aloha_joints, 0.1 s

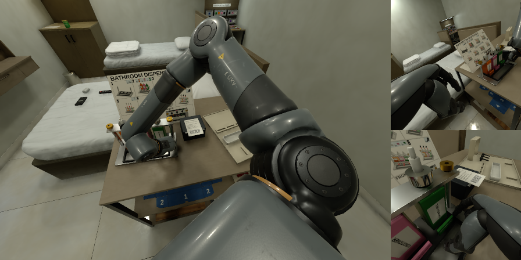R joints 106 42 -120 108 -105 77 18, 497 -150 46, 52 7 -85, -14 -97 -17, 37, tips 17 10 124, 27 83 125, 6 44 75, -13 41 66. L joints 62 74 -32 69 121 -87 -28, 617 355 304, -16 -30 -94, -68 72 -12, 12, tips 17 -26 124, 25 -67 125, 6 -44 75, -13 -40 66. Torso joints 612. Base. Head -38 48. Camera 112 -49 565, 53 -41 -74, -62 -79 0
[1.074, 1.291, -0.564, 1.212, 2.106, -1.511, -0.483, 0.13, 0.017, -0.026, 0.124, 0.025, -0.067, 0.125, 0.006, -0.044, 0.075, -0.013, -0.040, 0.066, 1.854, 0.740, -2.096, 1.878, -1.831, 1.342, 0.322, 0.39, 0.017, 0.010, 0.124, 0.027, 0.083, 0.125, 0.006, 0.044, 0.075, -0.013, 0.041, 0.066, 0.612, 0.000, 0.000, 0.000, -0.662, 0.837]

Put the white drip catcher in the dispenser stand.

[1.072, 1.292, -0.564, 1.215, 2.107, -1.510, -0.482, 0.13, 0.017, -0.026, 0.124, 0.026, -0.066, 0.125, 0.006, -0.043, 0.075, -0.013, -0.040, 0.066, 1.863, 0.749, -2.094, 1.895, -1.827, 1.348, 0.325, 0.38, 0.017, 0.010, 0.124, 0.027, 0.083, 0.125, 0.006, 0.043, 0.075, -0.013, 0.041, 0.066, 0.612, 0.000, 0.000, 0.000, -0.662, 0.837]
